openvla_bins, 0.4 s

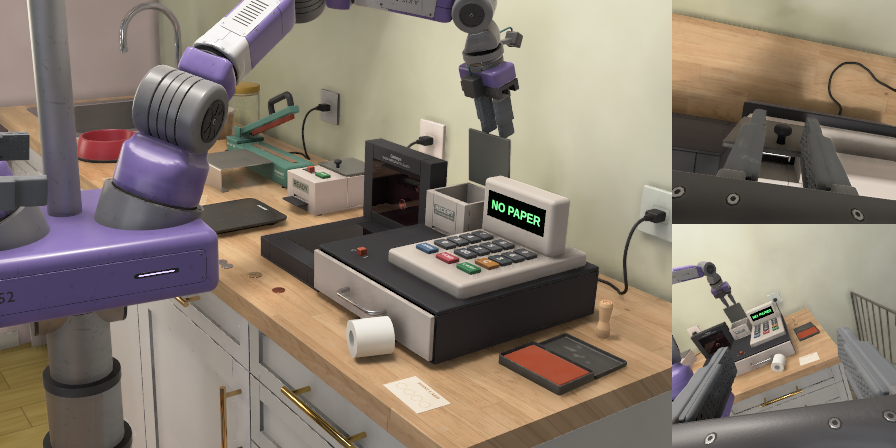R -302 -55 840, 88 -7 46, 44 46 -77, 94. L 288 -172 1544, 26 84 48, 54 28 -79, 34. Camera 606, 2 -95 -33

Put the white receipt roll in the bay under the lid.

128 128 128 128 128 128 255 109 121 99 133 134 122 93
